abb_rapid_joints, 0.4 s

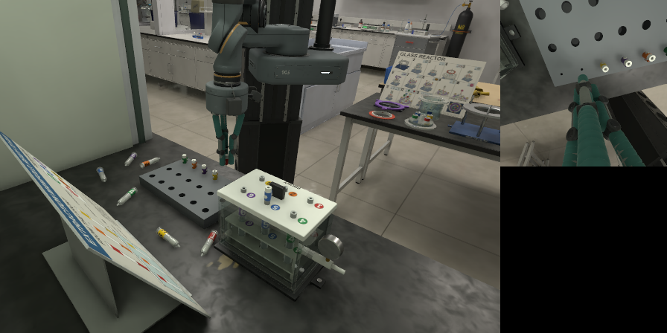R joints 68 -50 40 141 3 -2 1, 349 -222 113, 1 0 -100, -36 -93 0, 11. Torso joints 867. Camera 1062 -300 485, -86 17 -48, 17 98 5
MoveAbsJ [68.0,-49.7,40.1,141.4,3.1,-2.2,0.9], vmax, fine, tool0;
g_MoveTo 11.3;
Set_torso [867.1];

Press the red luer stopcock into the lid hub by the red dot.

MoveAbsJ [57.5,-37.6,27.3,143.6,-3.8,10.4,-0.1], vmax, fine, tool0;
g_MoveTo 0.2;
Set_torso [864.9];
